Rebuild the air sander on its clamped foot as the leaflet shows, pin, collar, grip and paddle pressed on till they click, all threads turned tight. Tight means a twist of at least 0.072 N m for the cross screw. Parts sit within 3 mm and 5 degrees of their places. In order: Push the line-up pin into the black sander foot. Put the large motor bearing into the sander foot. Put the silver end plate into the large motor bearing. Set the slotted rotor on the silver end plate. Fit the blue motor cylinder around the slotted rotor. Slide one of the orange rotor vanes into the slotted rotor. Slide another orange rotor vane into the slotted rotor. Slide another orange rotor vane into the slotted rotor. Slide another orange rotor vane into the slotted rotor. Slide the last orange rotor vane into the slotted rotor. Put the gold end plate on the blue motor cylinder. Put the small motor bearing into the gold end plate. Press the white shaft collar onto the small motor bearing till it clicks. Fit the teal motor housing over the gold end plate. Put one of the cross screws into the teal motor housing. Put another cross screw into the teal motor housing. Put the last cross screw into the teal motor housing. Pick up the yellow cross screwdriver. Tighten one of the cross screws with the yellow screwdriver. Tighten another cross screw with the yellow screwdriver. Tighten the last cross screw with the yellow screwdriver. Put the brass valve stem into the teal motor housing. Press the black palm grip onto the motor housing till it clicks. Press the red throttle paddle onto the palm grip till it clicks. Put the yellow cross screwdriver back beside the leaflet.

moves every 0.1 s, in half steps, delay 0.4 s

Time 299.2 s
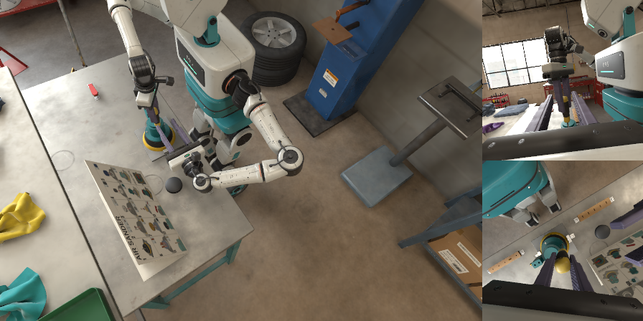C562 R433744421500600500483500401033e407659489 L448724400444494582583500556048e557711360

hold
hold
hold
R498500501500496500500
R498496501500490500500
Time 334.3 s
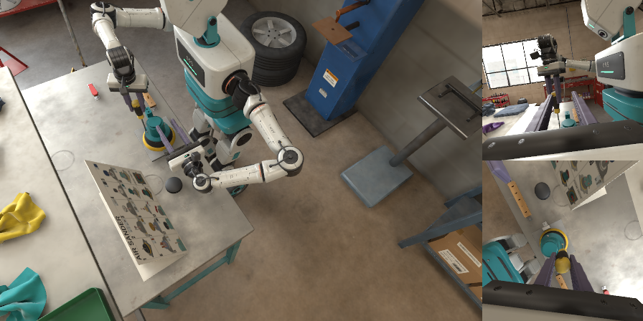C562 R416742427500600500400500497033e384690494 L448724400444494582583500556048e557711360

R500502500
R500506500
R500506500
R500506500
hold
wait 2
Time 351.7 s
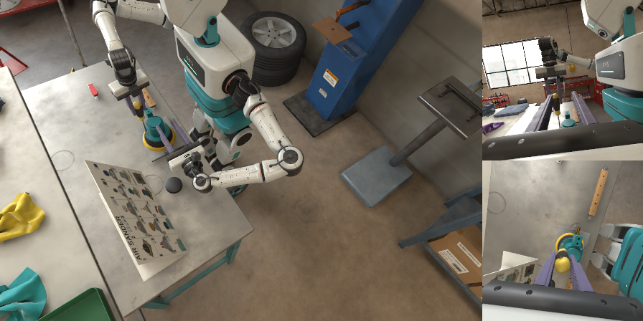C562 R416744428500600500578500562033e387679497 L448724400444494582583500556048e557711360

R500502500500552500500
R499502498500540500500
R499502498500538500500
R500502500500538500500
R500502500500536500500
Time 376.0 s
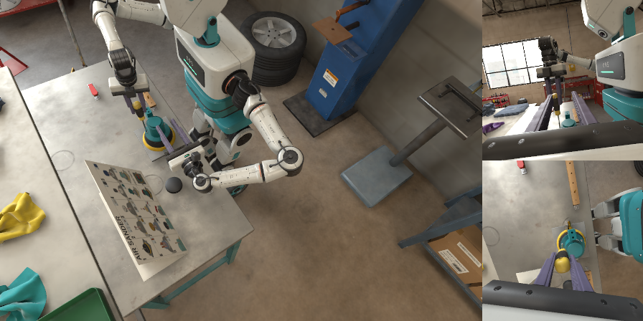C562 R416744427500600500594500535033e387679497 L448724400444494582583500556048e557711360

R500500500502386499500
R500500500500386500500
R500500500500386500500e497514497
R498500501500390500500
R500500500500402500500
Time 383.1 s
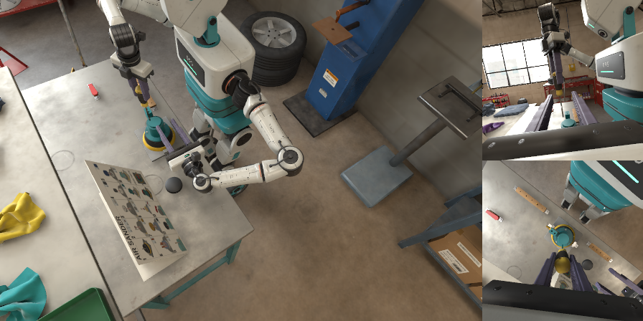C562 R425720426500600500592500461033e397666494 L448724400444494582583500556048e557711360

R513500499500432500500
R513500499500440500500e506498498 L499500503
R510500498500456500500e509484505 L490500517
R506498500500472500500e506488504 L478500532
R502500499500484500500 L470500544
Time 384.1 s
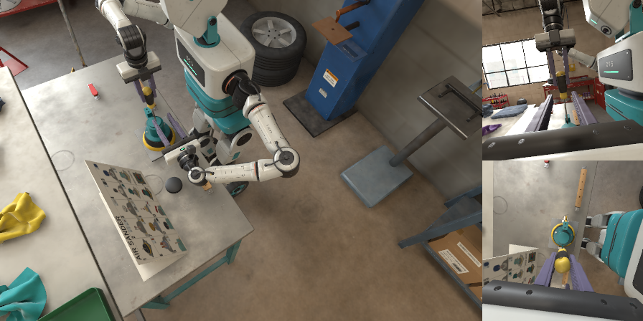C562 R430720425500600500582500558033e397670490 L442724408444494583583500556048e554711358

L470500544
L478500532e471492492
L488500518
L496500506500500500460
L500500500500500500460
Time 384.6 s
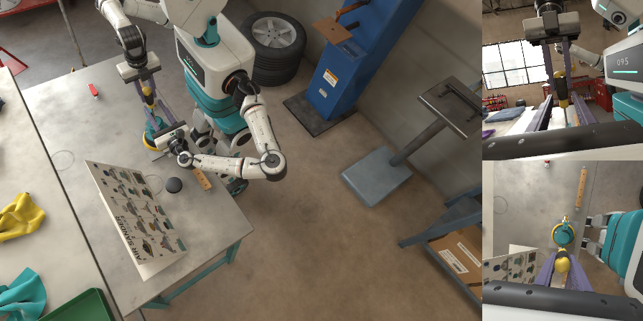C562 R430720425500600500582500557033e397670490 L432724422444494583583500556048e543709354

L502500499500500500460
hold
L500500500500500500467
hold
hold
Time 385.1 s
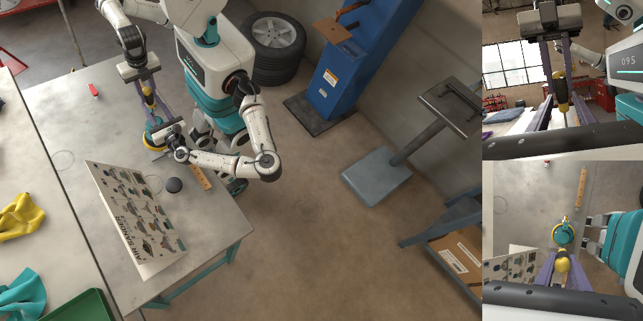C562 R430720425500600500582500557033e397670490 L430724426444494583583500556041e538708352

hold
R500500500498500501517
R500496500
R500480500
R500460500
R501442502e527462509
R501434502e535454512
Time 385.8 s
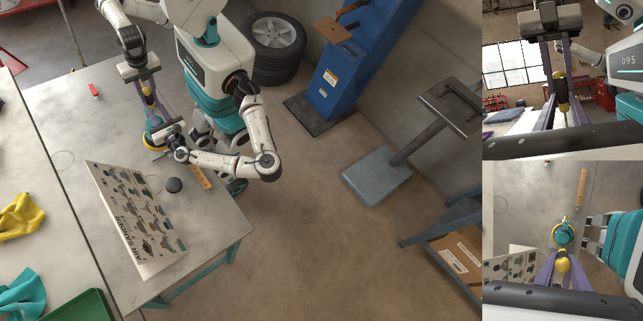C562 R430720425500600499582500557033e397670490 L430724426444494582583500556032e538708352

R501442502e533460508
R500458500e528468506
R499478498e517482504
R500494500e505494502
hold
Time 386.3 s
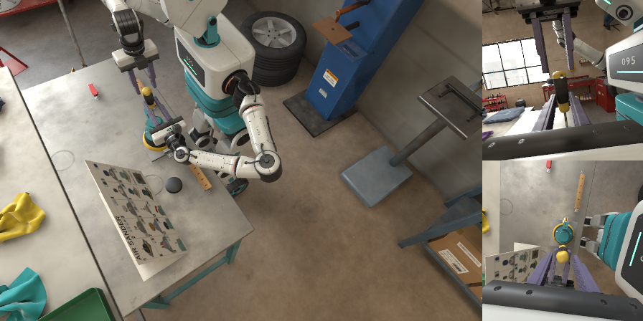C562 R431706425500600499582501557050e402663492 L430724426444494583583500556032e538709352

R500500500500502500500
hold
hold
R494516513 L512500482
R489532526500498500496 L526500464
R482552542 L540508443492500497500
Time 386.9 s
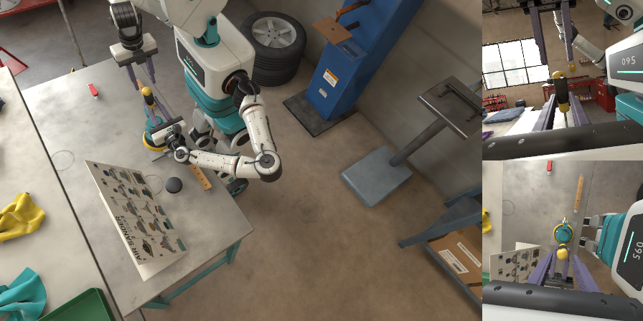C562 R430702425500600499582500557050e406659493 L430724426444494582583500556032e538709353

R478568554500498500493 L551520428483500490500
R474578564 L557542421467502477500
R472584569 L557562421452502465500
R471588572502498499496e454536568 L550572426442500458500
R471586572502498499493 L544576433437500456500
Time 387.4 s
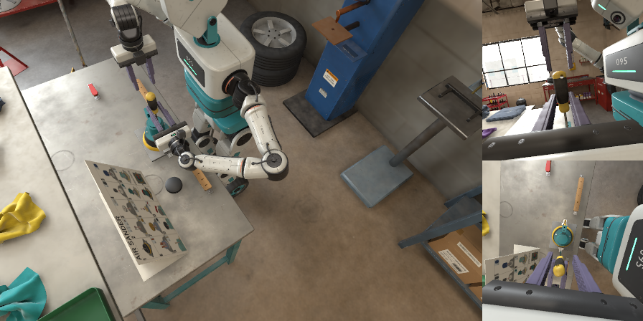C562 R428709431500600499582501557050e400661498 L435725418443496582582500557032e546709355

R471586572502498499500 L541580436435500457500
R472588571502498499497 L538576440440496457500
R472586569502498499500 L527544459455476464500
R470586570502498499497e479548573 L512508482469454471500
R471586572500498500500 L507478495475440475500
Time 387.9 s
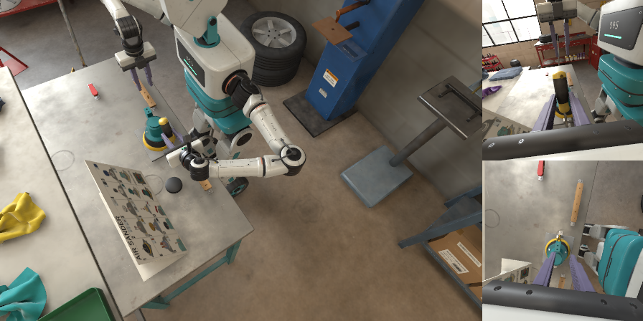C562 R421732449500600499581501559036e386671517 L450741398451549572583500556032e557709360

R472586571500498500496 L508460499481434475500
R472586571 L509452501485432474500e472446490
R472586569503498501500 L512450502489430472500e454424488
R473580562 L515450505494430470500
R478572552 L516450507499432470500
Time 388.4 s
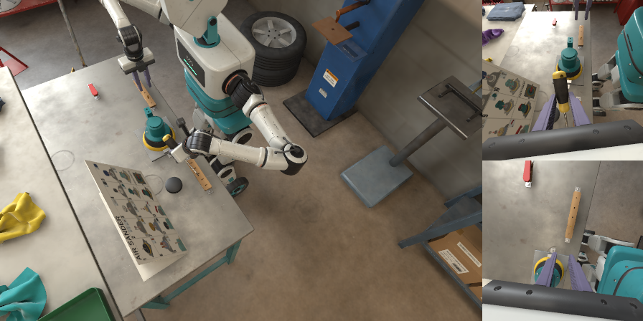C562 R413757469500600499580500560030e379685537 L456749388459585533562500579032e557707360

R487558531500498500500 L516448507503432469500
R496542512500498500497 L517448510505432470500
R499522503 L515452511507436474500e452430521
R500506500501500502497 L513456512508444477500
L513466510509458484500
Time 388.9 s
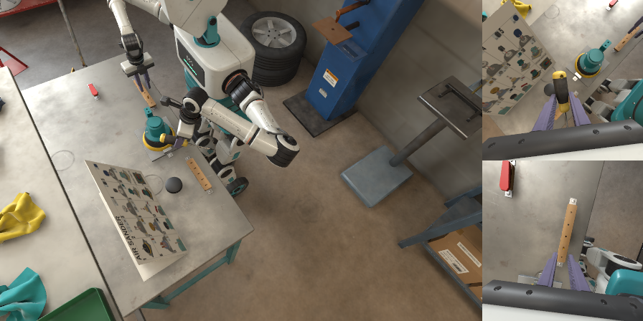C562 R406780487500600500579500561026e381701557 L460736389473596500500500600032e544688358

L507478506506472489500
L503490501504486494500
hold
hold
hold
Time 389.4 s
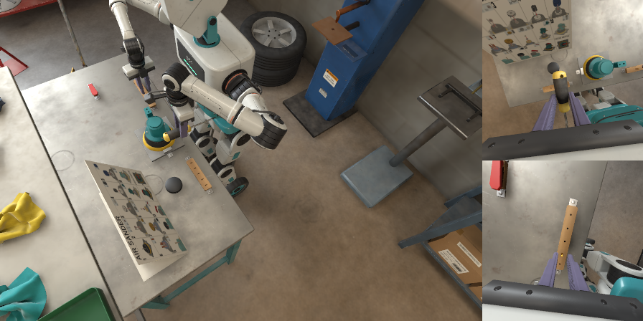C562 R405786488500600500578500562023e381704558 L464723392497600498448500585032e533672362

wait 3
R499518498
R499536498499502498500
R500542500e497514497
R500536500e497510493
R500520500e498504494
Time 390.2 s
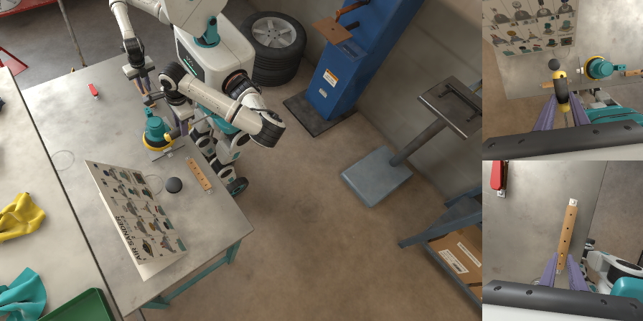C562 R405785488500600500578500562023e381704558 L464722392500600500443500582032e531671363

R500506500
hold
hold
R500500500498500501477
hold
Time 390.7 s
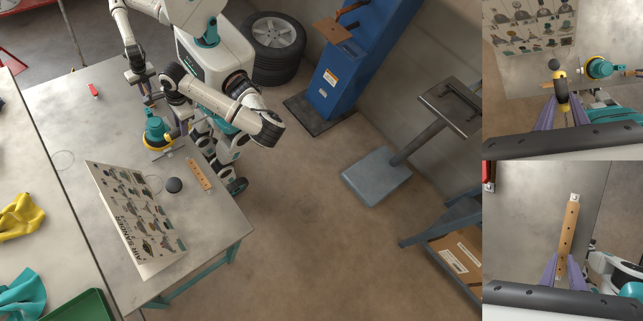C562 R405794488501600500579499561023e380707556 L464722392500600500443500582032e531671363

R500500500
hold
hold
hold
hold
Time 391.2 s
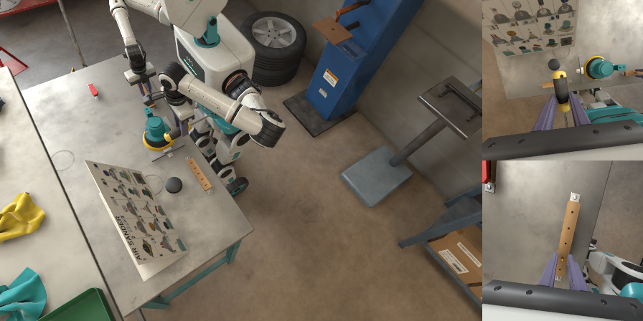C562 R405794488500600499579500561023e380707557 L464722392500600500443500582032e531671363

hold
R500480500
R500458500
R500434500503500501500
R500416496
R508408477502498499500
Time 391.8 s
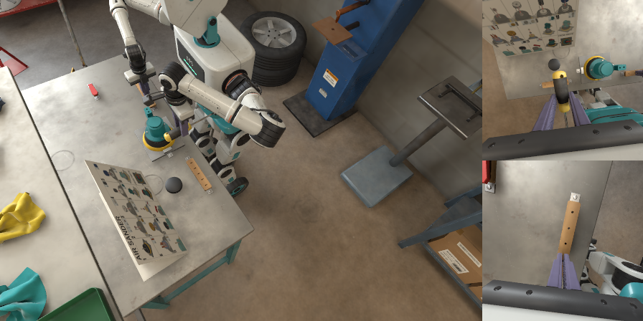C562 R405794488500600499579500561004e380707557 L464722392500600500443500582032e531671363

R515410455e491444450
R521426429502496499500e485438413
R528444409500494500500
R532454401500494500500 L500500500
R529454400497494499500
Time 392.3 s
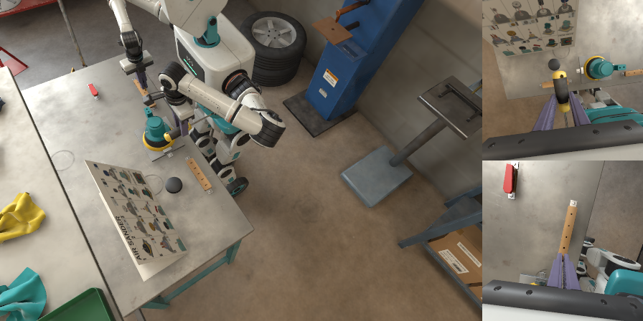C562 R406773485500600500579500562004e381699557 L464722392500600500443500582032e531671363

R530452402497494499500
R529454405e520466404
R526462410498496501500e524470413
R523472424e523482428
R515500455497496499500
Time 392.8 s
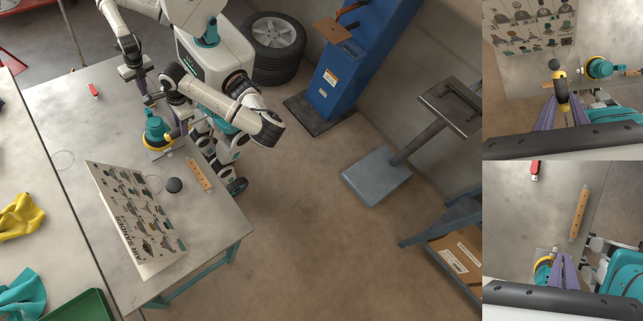C562 R413758459500600501575500566004e378686528 L464722392500600500443500582032e531671363

R503522486
R497522499
hold
hold
hold
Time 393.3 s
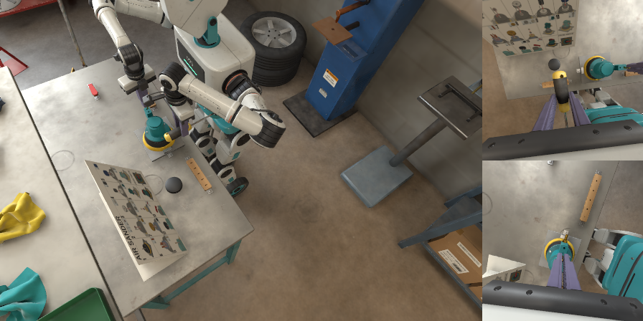C562 R419752441500600500573500569004e383680507 L464722392500600500443500582032e531671363

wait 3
R501502502
R501506502
R499510503
R499512503
R501512502
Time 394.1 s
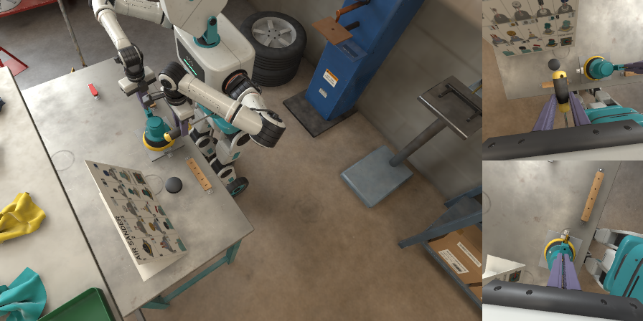C562 R419754441500600500573500569004e383681507 L464722392500600500443500582032e531671363

R502512499
R502510499
R500510500
R500512500
R500512500
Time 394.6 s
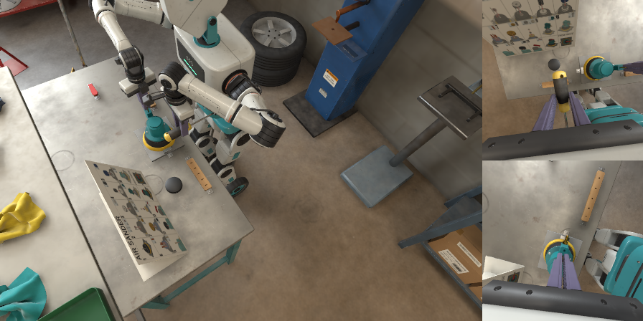C562 R419756441500600500573500568004e382682507 L464722392500600500443500582032e531671363

R500510500
R500510500
R500512500
R500512500
hold
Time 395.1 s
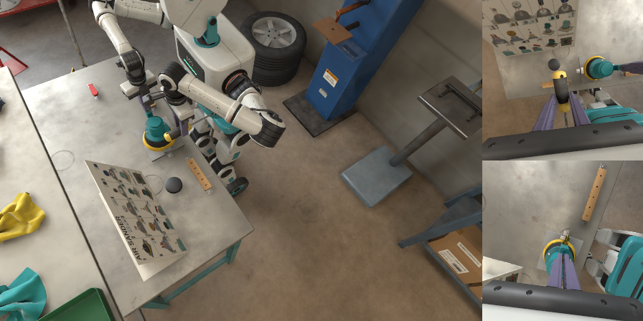C562 R419759441500600500573500569004e382684506 L464722392500600500443500582032e531671363

hold
R500500500
hold
R500500500501500502510
hold
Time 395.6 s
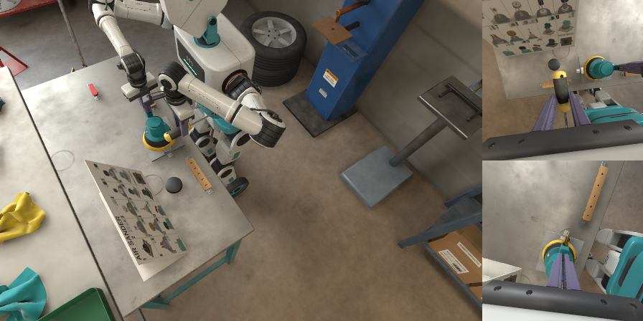C562 R419762441500600500573500569004e381685506 L464722392500600500443500582032e531671363

hold
hold
hold
hold
R500480500
R500462500
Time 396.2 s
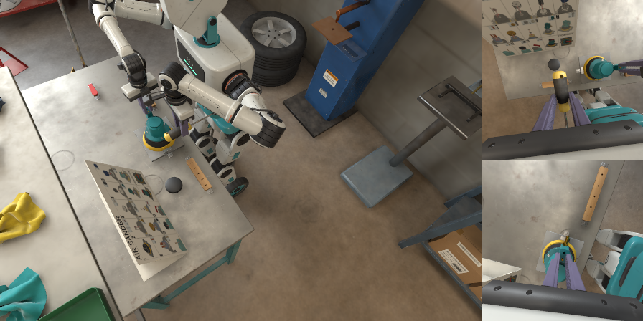C562 R419762441499600500573500569014e382685505 L464722392500600500443500582032e531671363

R500456500
R500462500
R500478500
R500492500
hold
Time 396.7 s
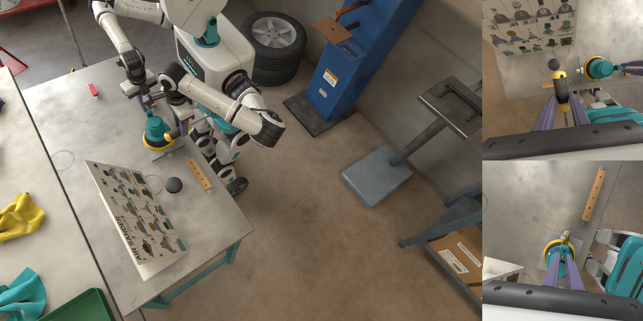C562 R419757441499600500573500569014e382683506 L464722392500600500443500582032e531671363

hold
B500500501
B500500508
B500500522
L502500499 B500500538
L504500499 B500500551
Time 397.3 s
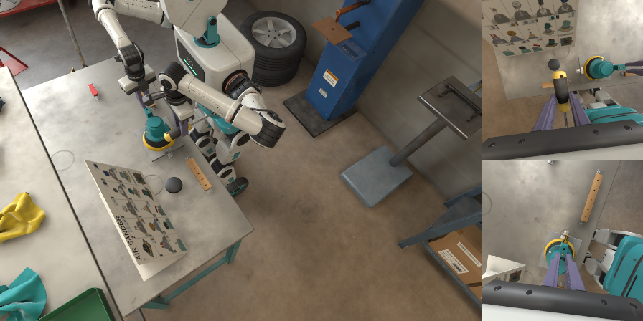C562 R419753441499600500573500569014e383681507 L464722392500600500443500582032e531671363

L504500499500498500500 B500500561
R502500499 B500500567
B500500569
B500500568
B500500563
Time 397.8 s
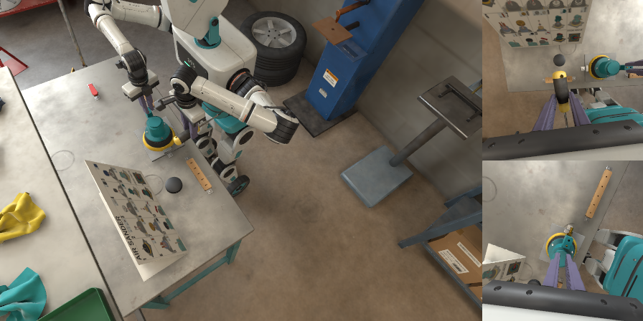C562 R424753433499600500565500576014e381681494 L474722389500600500434500575032e544671367

B500500553
B500500541
R498500501 L498498501 B500500527
B500500512
R496500501
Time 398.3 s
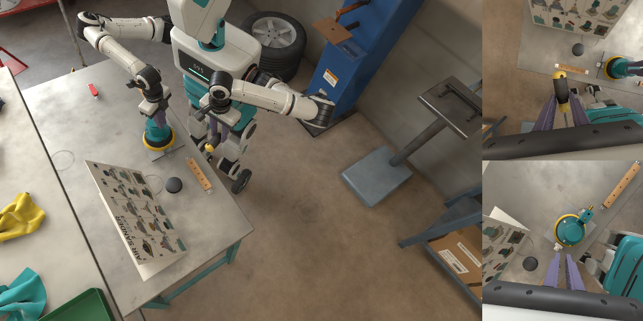C562 R440753416499600500544500590014e383681464 L500722387500600500417500555032e573671383

L496500501
L498500501
L500500500500502500500
hold
hold
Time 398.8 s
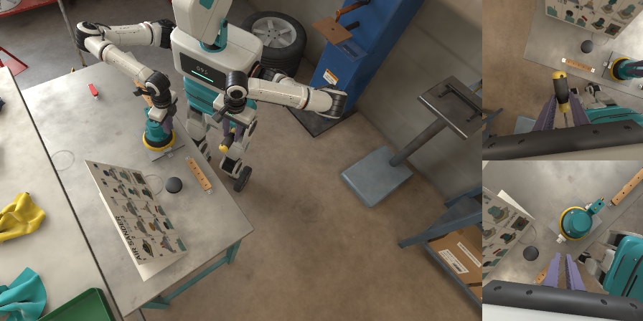C562 R446753412499600500535500594014e385681455 L508722388500600500412500548032e581671391

R500512485500504500508
R502524467500510500525
R505538447500516500500
R506550429500520500540
R505560416500524500540
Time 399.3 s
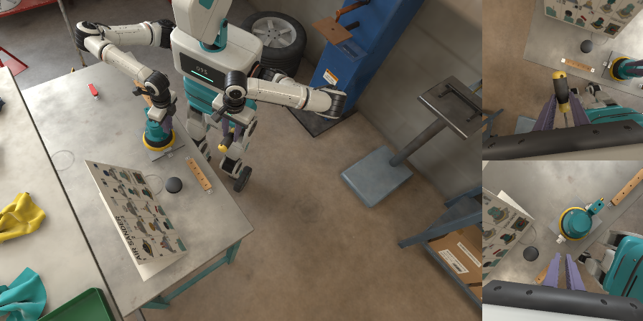C562 R446753412499600500536500593014e384681455 L508722388500600500413500549032e581671390

R507564409497526499540
R507566409497526499527
R507566409498526501522
R506562418498524501500
R505558431497518499500
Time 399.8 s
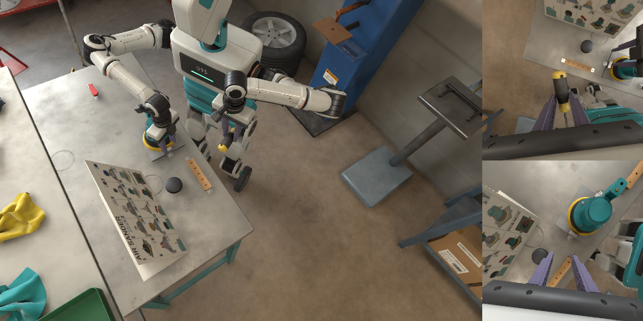C562 R447764396499600501550499587055e391688445 L508722388500600500413500549032e581671390

R503550458497512499500
R502540482
R500520496
hold
hold
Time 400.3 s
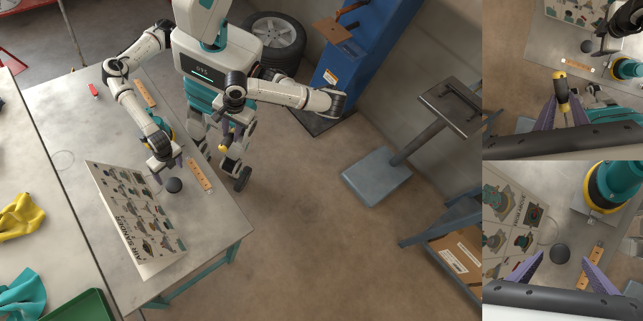C562 R448781373500600501568499573097e405701433 L508722388500600500413500549032e581671390

R500500500
hold
hold
hold
R506516500
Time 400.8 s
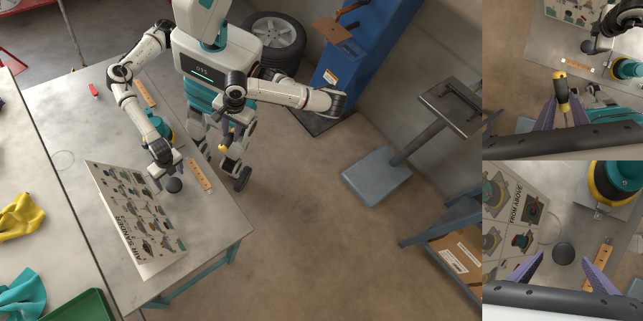C562 R448787371500600500570500572097e407704432 L508722388500600500413500549032e581671390

R512532497498500501500
R510544498
R504548499
R500544500
R500536500
R500520500
hold
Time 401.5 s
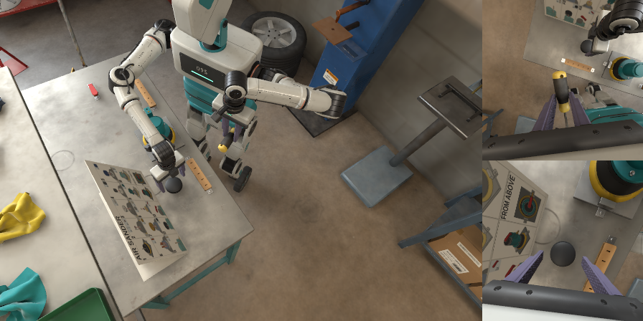C562 R450793371500600500570500572097e408707431 L508722388500600500413500549032e581671390

R500500500
R500500500500500500460
R500500500500500500460
R500500500500500500460
hold
R500500500500500500460
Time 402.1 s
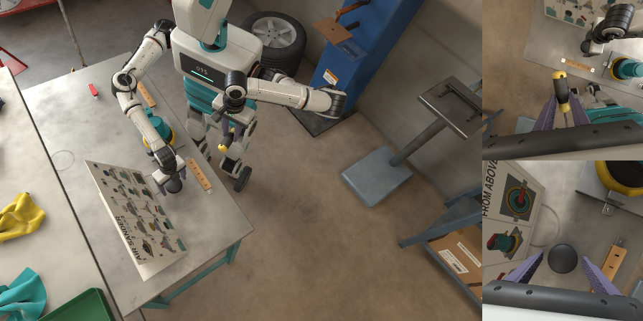C562 R450801371500600500570501572097e409712430 L508722388500600500413500549032e581671390

R500500500500500500460
R500500500500500500490
R500500500500500500490
R500500500500500500490
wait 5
R500480500
R500456500
R498432505500498500500
R493416516502496499500e483444511
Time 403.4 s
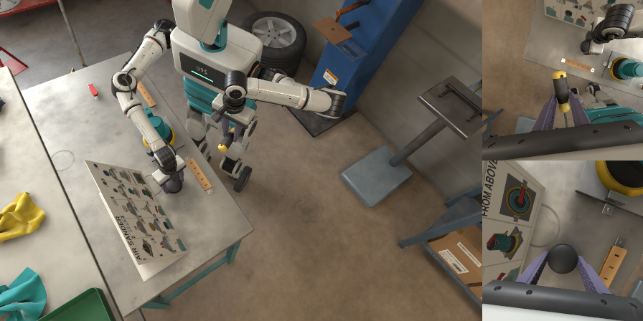C562 R450801371500600500570500572073e409712430 L508722388500600500413500549032e581671390

R486406536502494499500
R479410556502492499500
R468426575502490499500
R463442590502488499500
R461452597503486501500
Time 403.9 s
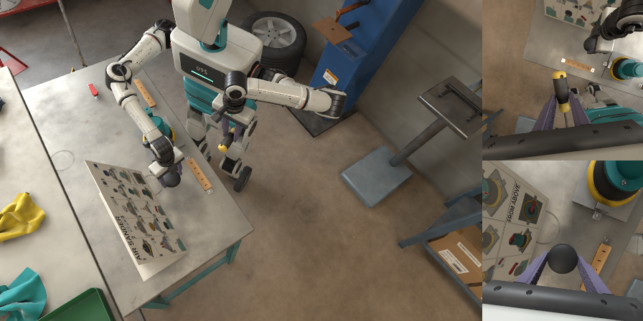C562 R449784373500600499568500573073e406703432 L508722388500600500413500549032e581671390

R459454598503486501500
R460456600503486501500
R460458600504484499500
R460458600504484499500
R459460598503486501500
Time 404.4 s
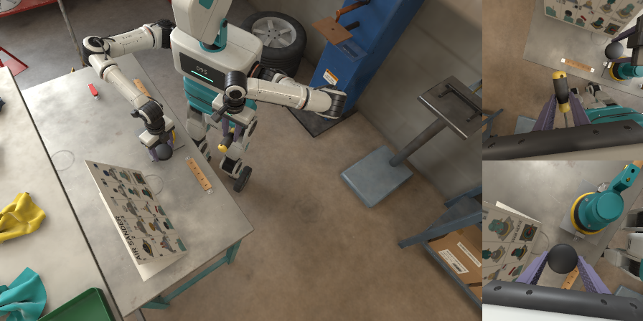C562 R440766396500600499559501580073e389689447 L508722388500600500413500549032e581671390

R464482588503488501500e465494574
R472508571504490500500
R484526541
R493532514502498499500
R498522501
